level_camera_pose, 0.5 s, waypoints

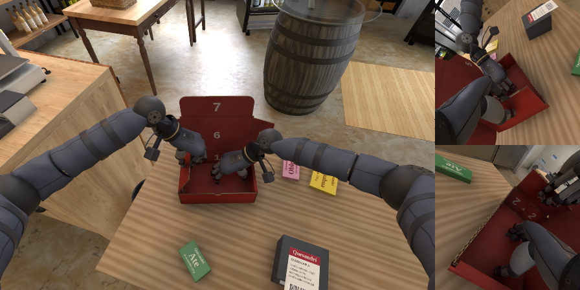R 44 663 363, -1 100 1, -100 -1 -5, 72, tips 16 1 124, 21 88 125, 4 87 125, -13 90 122, -27 91 108. L -82 551 354, -15 99 0, -99 -15 -2, 9, tips 14 -27 126, 21 -44 123, 4 -57 125, -12 -48 121, -28 -50 110. Base. Head 0 52. Camera 1480, 0 79 62, 100 0 0
R511666341499600501400499495072t500500500i500500500m500500500r500500500l500500500 L480638339485599500401485498009t500500500i500500500m500500500r500500500l500500500 B500500500 E500500

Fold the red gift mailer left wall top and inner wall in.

R512669340498600500400498495057t499506500m500502500r500500499 L464635339510599500401510498017t500505500i500495501m500495500r500495500l500495500 B500500499 E501500
